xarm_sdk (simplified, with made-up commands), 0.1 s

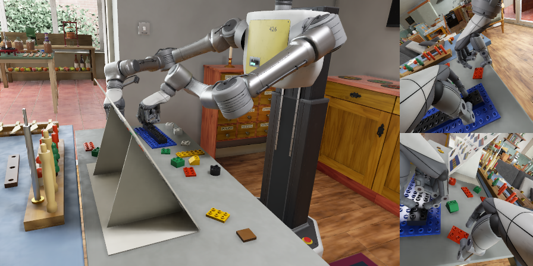R 627 -283 26, -12 9 -99, 59 81 0, 15, tips 16 29 122, 17 73 124, 7 46 80, -11 44 71. L 531 -215 36, 0 -15 -99, -100 3 0, 5, tips 17 -35 123, 18 -66 124, 7 -48 69, -11 -46 61. Base. Camera 985 863 414, -52 -79 -33, -85 53 5
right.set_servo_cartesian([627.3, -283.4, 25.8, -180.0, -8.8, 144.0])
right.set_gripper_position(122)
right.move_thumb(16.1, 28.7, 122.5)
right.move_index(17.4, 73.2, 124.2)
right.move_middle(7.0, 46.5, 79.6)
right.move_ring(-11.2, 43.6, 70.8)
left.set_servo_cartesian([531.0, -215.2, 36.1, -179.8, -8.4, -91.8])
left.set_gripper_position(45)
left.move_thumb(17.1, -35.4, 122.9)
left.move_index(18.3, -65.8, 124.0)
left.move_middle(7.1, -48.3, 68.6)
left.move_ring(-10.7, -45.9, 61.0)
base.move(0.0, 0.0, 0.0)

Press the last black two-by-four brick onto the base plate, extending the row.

right.set_servo_cartesian([627.3, -283.5, 25.8, -180.0, -8.8, 144.0])
right.move_thumb(16.5, 28.1, 121.7)
right.move_index(17.1, 72.9, 124.3)
right.move_middle(7.0, 47.4, 79.0)
right.move_ring(-11.2, 43.6, 70.1)
left.set_servo_cartesian([531.8, -215.4, 33.4, -179.8, -8.3, -91.8])
left.set_gripper_position(0)
left.move_thumb(17.1, -41.6, 121.0)
left.move_index(19.3, -59.9, 121.3)
left.move_middle(7.1, -48.2, 68.7)
left.move_ring(-10.7, -45.9, 61.1)
base.move(0.0, 0.1, 0.0)
